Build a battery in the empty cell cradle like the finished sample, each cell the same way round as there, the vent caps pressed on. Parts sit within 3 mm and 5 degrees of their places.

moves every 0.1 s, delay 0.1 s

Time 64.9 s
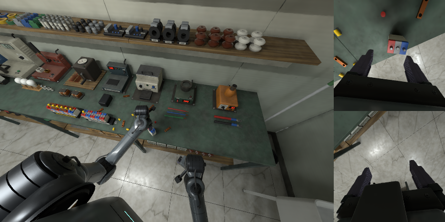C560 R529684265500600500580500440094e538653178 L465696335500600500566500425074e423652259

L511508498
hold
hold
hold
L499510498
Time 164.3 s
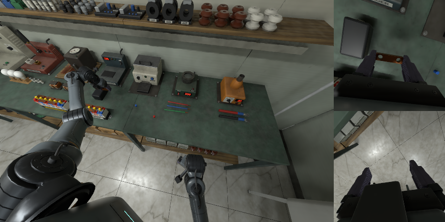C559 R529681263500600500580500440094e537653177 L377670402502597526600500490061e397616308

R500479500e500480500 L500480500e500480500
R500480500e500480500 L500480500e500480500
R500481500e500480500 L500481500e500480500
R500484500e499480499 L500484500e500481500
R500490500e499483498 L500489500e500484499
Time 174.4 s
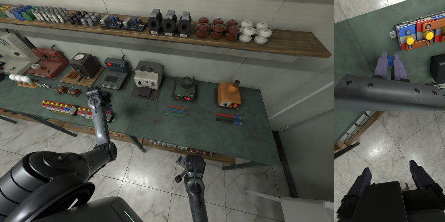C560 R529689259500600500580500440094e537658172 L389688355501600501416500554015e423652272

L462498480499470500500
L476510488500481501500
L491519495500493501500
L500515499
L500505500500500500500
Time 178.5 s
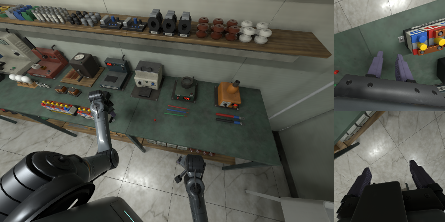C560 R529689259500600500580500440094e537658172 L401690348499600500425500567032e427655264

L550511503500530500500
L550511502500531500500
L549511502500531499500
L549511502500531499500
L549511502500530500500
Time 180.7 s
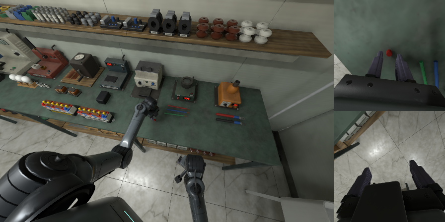C560 R529689259500600500580500440094e537658172 L474710352500600500567500574032e443654269

L500512500
L501523500
L500525500
L501520500500500500468
L500512500
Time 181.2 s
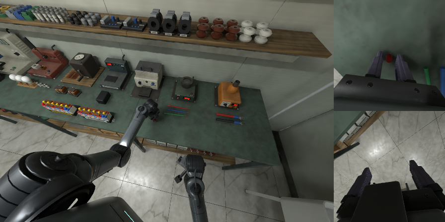C560 R529689259500600500580500440094e537658172 L474719352500600500567500574032e440653270

hold
hold
hold
hold
L500498500
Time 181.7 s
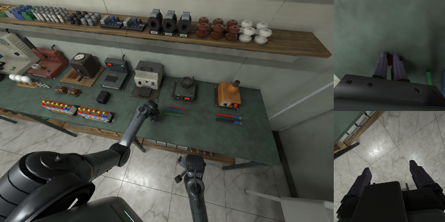C560 R529689259500600500580500440094e537658172 L474721352500600500567500574015e439653271

L498487500
L493477500500497500500
L479474501500491500500
L462476502499485500500
L452480502499481500500
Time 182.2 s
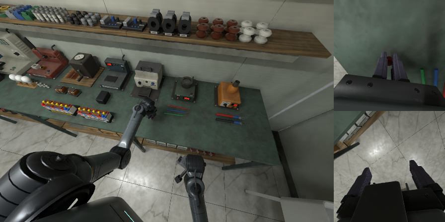C560 R529689259500600500580500440094e537658172 L469712352500600501562499578015e440654268

L449484502500479501500
L449486502500479501500
L448485502500479500500e491501497
L448485502500479500500
L448485502500479501500
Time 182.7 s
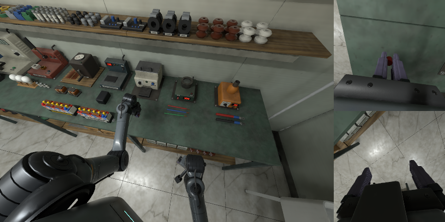C560 R529689259500600500580500440094e537658172 L439702353501600500524500597015e438655264

L448485503500479501500
L448485503500479501500
L448485503500479500500
L448485502500479500500
L449485502500480500500
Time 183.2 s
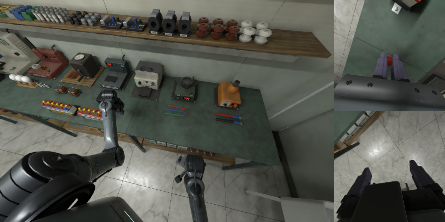C560 R529689259500600500580500440094e537658172 L413694354500600500487500599015e432654268

L449485502499480501500
L448487503499479501500
L447489503500478500500
L447492502500478500500
L447494502500479501500
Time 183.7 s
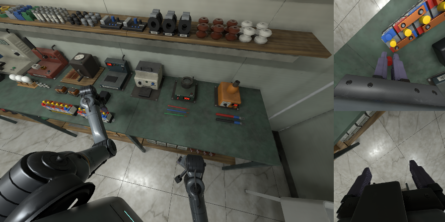C560 R529689259500600500580500440094e537658172 L381687356501600500446501584015e421651276

L446496502500479501500
L446497502500478501500
L447497502500478501500
L446497503501479501500
L446498502501479500500
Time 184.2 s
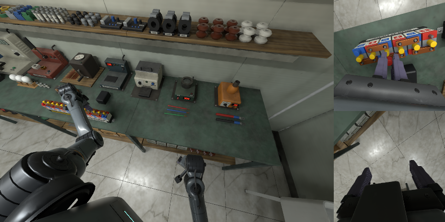C560 R529689259500600500580500440094e537658172 L354685357500600499418501558015e405643284

L447499502500479500500
L452503502500480501500
L459509502500483501500
L476517501500490501500
L491520501500496501500
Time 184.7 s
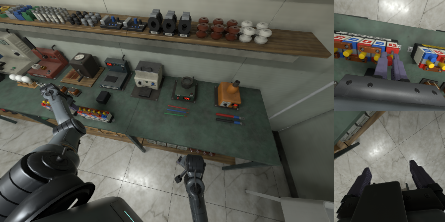C560 R529689259500600500580500440094e537658172 L326687358501600500402501522015e389627292

L499515500
L500506500
hold
hold
L501503499
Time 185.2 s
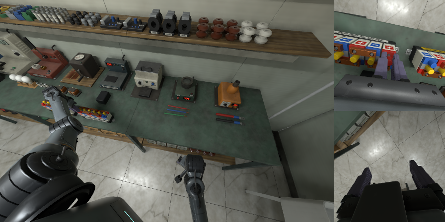C560 R529689259500600500580500440094e537658172 L325692358500600500402500520015e387624294

L501505499
L501507499
L501507500
L500508500
L500509500
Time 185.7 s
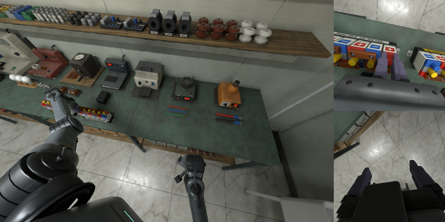C560 R529689259500600500580500440094e537658172 L325695358500600500402500520015e387624294

L500506500
hold
hold
L501502500500500500510
hold
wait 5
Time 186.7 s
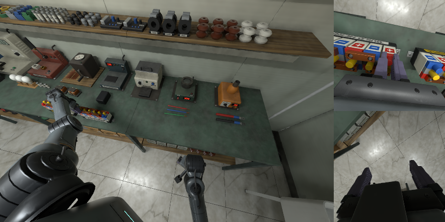C560 R529689259500600500580500440094e537658172 L325697358500600500402500520015e387623294

hold
L500498500
L500489500
L499479498500500500540
L497472489500500500540
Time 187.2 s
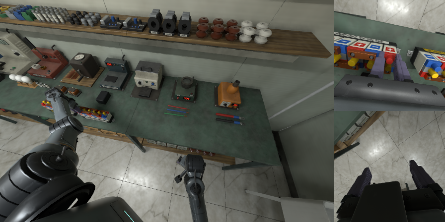C560 R529689259500600500580500440094e537658172 L325694358500600500402500520032e387624294

L495470478500500500540
L494475466500500500540
L492480459
L491483456
L491484459
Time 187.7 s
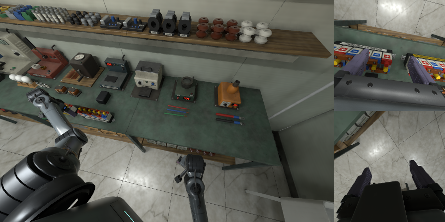C560 R529689259500600500580500440094e537658172 L322680342499600501402499520093e390634283

L493487466
L495491476
L498495487
hold
L500500500
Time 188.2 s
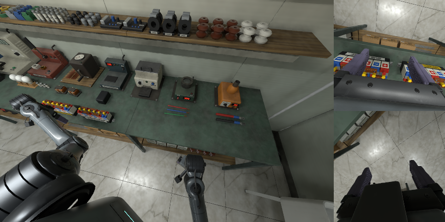C560 R529689259500600500580500440094e537658172 L319675328500600500402500520093e390639275

hold
hold
hold
hold
hold
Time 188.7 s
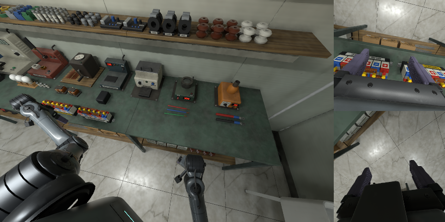C560 R529689259500600500580500440094e537658172 L319675328500600500402500520093e390639275

hold
hold
hold
hold
hold
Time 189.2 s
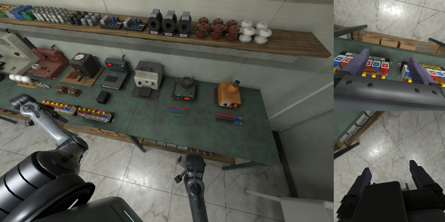C560 R529689259500600500580500440094e537658172 L319675328500600500402500520093e390639275

done
